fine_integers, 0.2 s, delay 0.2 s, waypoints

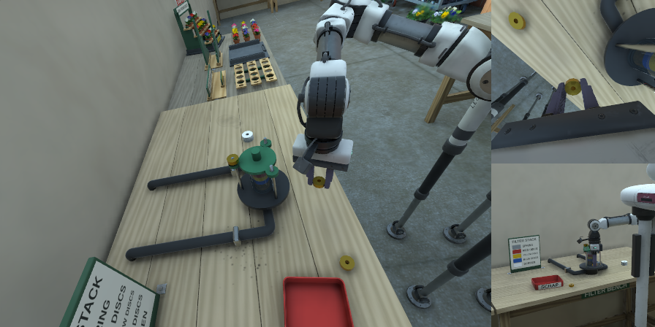R 622 176 103, 0 0 -100, 96 -29 0, 28. Base. Camera 673 526 534, 23 -68 -70, -97 -14 -19
62239,17580,10319,25176,18754,37,2808,0,0,0

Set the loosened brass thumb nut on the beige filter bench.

60938,17448,4378,30662,6892,77,8,-6,-2,-1
